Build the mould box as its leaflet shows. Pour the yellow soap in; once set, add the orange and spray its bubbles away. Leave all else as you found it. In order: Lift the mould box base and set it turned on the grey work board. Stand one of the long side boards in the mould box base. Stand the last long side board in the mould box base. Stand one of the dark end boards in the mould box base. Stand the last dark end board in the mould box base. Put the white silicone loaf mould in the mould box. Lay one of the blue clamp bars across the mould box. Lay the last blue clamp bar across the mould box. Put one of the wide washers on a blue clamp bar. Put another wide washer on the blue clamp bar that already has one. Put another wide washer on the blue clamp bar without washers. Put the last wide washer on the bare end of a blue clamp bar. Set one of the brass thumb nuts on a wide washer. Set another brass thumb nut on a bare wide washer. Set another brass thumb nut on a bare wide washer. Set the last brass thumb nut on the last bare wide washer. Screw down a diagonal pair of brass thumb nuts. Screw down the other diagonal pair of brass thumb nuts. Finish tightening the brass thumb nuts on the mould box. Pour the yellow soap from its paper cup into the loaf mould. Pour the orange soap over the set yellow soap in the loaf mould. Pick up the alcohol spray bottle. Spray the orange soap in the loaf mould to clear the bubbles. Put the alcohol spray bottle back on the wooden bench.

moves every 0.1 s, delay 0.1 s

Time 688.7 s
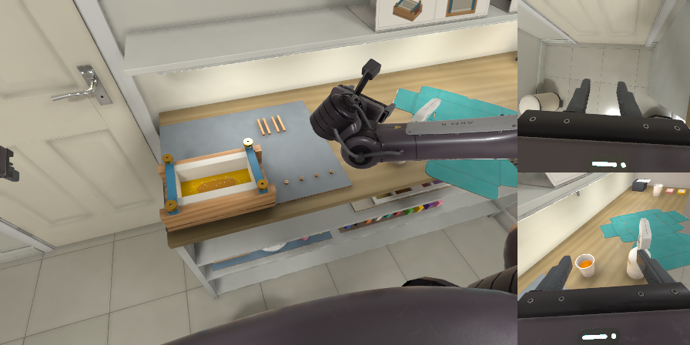C554 R569599379563534570575500433096e607555304 L374603322465587534592526528039e372535230 E484554

hold
hold
hold
hold
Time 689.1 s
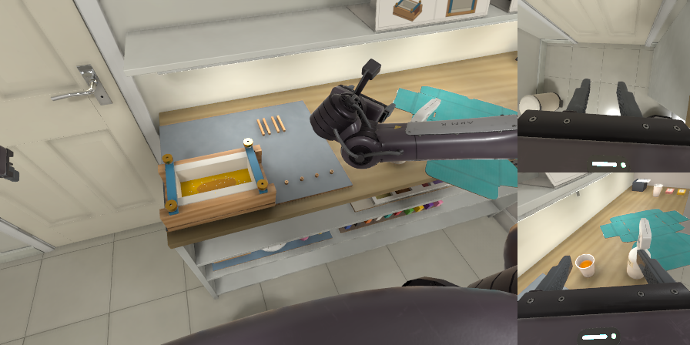C554 R569599379563534570575500433096e607555304 L374603322465587534592526528039e372535230 E484554

hold
hold
hold
hold
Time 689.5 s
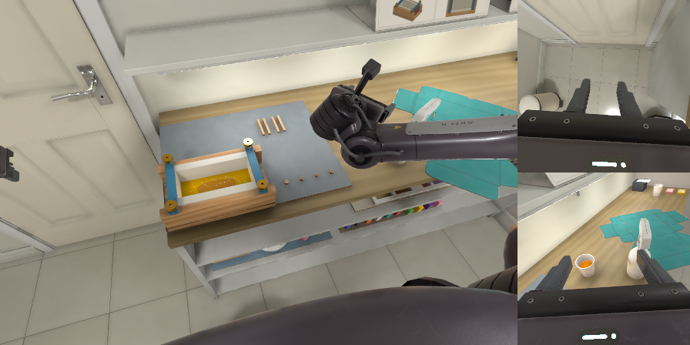C554 R569599379563534570575500433096e607555304 L374603322465587534592526528039e372535230 E484554

hold
hold
hold
hold
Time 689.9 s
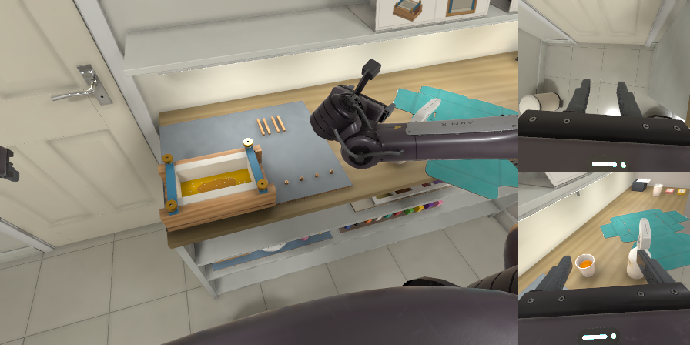C554 R569599379563534570575500433096e607555304 L374603322465587534592526528039e372535230 E484554

hold
hold
hold
hold
